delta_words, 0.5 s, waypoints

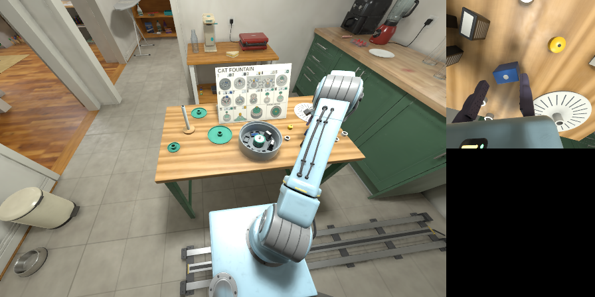R 465 559 591, -16 98 -14, -63 1 78, 57. Base. Camera 1490, 0 80 60, 100 0 0

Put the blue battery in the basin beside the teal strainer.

R right 3 down 32 near 4 tipaway 0
